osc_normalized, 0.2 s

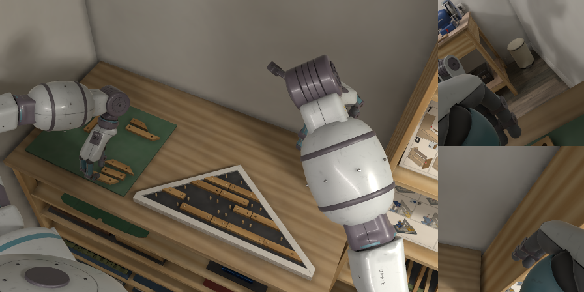R 716 60 568, 0 0 -100, 100 0 0, 119, tips 21 -14 152, 30 130 154, 6 130 155. L 378 643 66, -2 1 -100, 88 47 -1, 26, tips 22 -35 153, 34 -81 155, 9 -81 154. Base. Camera 54 -342 1391, 41 48 -78, 78 -62 3

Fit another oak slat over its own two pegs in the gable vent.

[0.000, 0.000, 0.000, 0.000, 0.000, 0.000, -1.00, 0.000, 0.000, 0.000, 0.000, 0.000, 0.000, 0.000, 0.000, 0.000, -0.002, 0.003, 0.004, -0.002, -0.006, -0.005, 0.56, 0.000, 0.000, 0.000, 0.000, 0.000, 0.000, 0.000, 0.000, 0.000, 0.000, 0.000, 0.000]
